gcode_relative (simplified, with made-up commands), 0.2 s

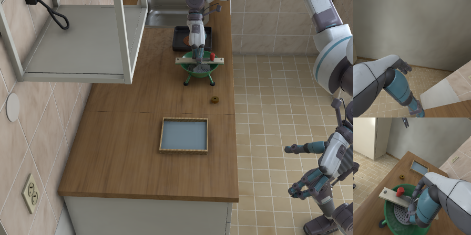R 540 -574 94, -5 3 -100, 54 84 0, 13, tips 25 34 134, 26 79 136, 9 55 79. L 622 199 219, 67 -46 -59, -45 -88 17, 119, tips 21 14 152, 30 -130 154, 6 -130 154. Base. Camera 1248 831 1216, -28 -67 -68, -91 41 -3

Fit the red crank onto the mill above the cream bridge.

T1 G91 G1 X-0.3 Y-0.1 Z1.5 A0.0 B0.0 C0.0 S15.0
T1 M100 (thumb) 0.0 -2.2 0.3
T1 M100 (index) -0.1 1.4 0.4
